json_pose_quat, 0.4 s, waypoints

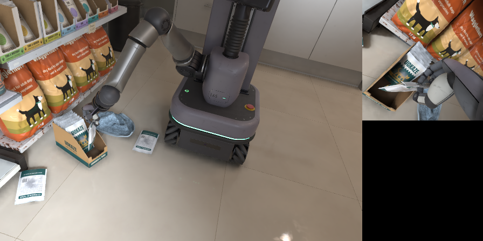R 388 -451 177, 0 0 -100, -39 -92 0, 0, tips 11 25 90, 17 36 89, 5 38 53, -8 36 47. Camera 1085 -10 829, -80 -11 -59, -24 96 16
{"arm": {"position": [0.388, -0.451, 0.177], "rotation": [0.002, -0.980, 0.198, -0.002], "gripper": 0.000, "thumb": [0.011, 0.025, 0.090], "index": [0.017, 0.036, 0.089], "middle": [0.005, 0.038, 0.053], "ring": [-0.008, 0.036, 0.047]}}

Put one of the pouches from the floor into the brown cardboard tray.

{"arm": {"position": [0.391, -0.453, 0.152], "rotation": [0.003, -0.939, 0.343, -0.001], "thumb": [0.015, 0.026, 0.089], "index": [0.018, 0.033, 0.087], "ring": [-0.008, 0.035, 0.048]}}
